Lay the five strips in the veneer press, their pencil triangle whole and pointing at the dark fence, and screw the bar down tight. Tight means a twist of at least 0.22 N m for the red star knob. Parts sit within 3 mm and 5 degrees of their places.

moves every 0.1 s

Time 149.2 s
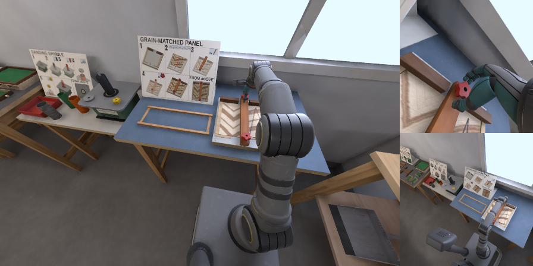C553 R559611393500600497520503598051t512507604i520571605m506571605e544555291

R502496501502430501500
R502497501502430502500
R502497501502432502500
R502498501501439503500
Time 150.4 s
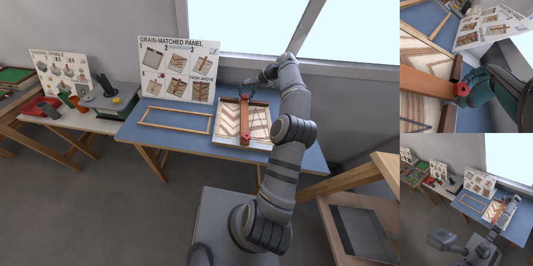C553 R560610393500600499418500558033t512516605i520562606m506562605e563573306

Rt501505499i500497499m500498499
Rt502517496i499491498m500493497
Rt503528491i498486496m499487495
R500499500500504500500t503530489i498484495m499486494
R499499500500521500500t503531489i498482495m499485494
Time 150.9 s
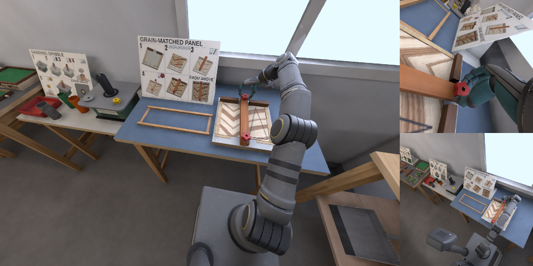C553 R560610393500600499420501560029t512518604i520560605m505559605e563572306

R500499500500539500500
R500499499501552499500
R501499500501558499500t507531489i497485496
R501499500501560499500t511531489i497486496m500486495
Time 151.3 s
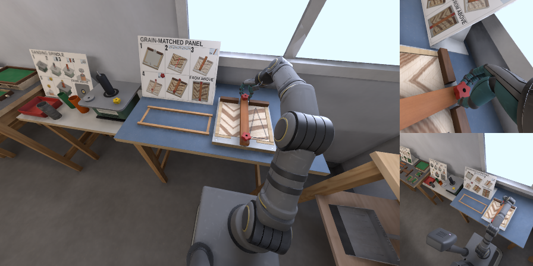C553 R559610393501600498464502593027t504518604i521557605m505559604e556559296

R502498500501556500500
R502498500502539500500t515531489
R502498500502522500500
R502498500501509500500t518531489
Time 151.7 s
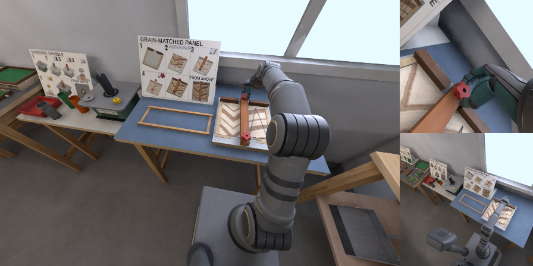C553 R559610393500600500505500600027t503519603i521557605m507559605e548555290

hold
Rt520531488m498484494
hold
R501499500500510500500
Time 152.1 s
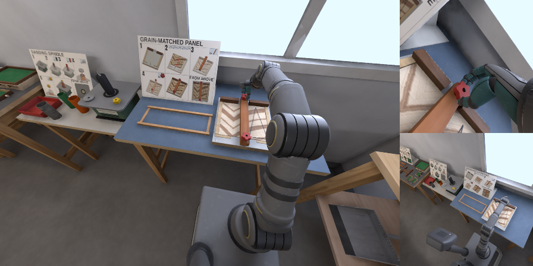C553 R560610393500600500506500600027t505519604i521558605m506559605e547554290

R501499500500524500500t520531488i497485495m498485494
R500499500500536500500
R500499500500542500500e468507507
R500498500500536499500t521530488i496485495
